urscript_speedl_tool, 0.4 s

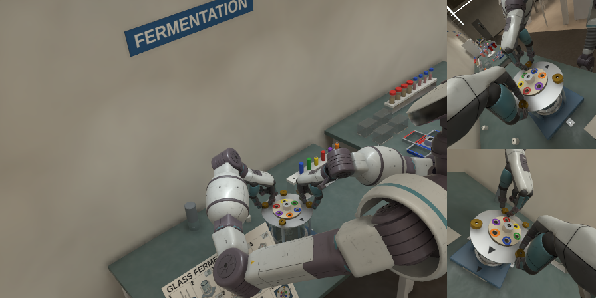R 184 1169 1341, -1 100 1, -67 -1 74, 10, tips 20 36 153, 23 79 154, 9 54 81. L 17 1167 1361, 2 100 1, -94 2 -35, 9, tips 21 -38 153, 24 -80 155, 9 -54 83. Base. Camera 1378, -7 55 83, 99 12 0

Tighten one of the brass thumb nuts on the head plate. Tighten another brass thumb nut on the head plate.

speedl(in_tool([0.001, 0.004, -0.010, 0.00, 0.02, -1.63]), a=5) # right
rq_move(229) # right
set_thumb([0.001, -0.010, 0.001]) # right
set_index([0.000, 0.004, 0.001]) # right
set_middle([0.000, 0.000, 0.000]) # right
speedl(in_tool([0.002, 0.004, 0.008, -0.02, -0.03, -1.62]), a=5) # left
rq_move(232) # left
set_thumb([0.000, 0.011, -0.001]) # left
set_index([-0.001, -0.006, -0.002]) # left
set_middle([0.000, 0.000, 0.000]) # left
set_base([0.000, 0.000, 0.000])
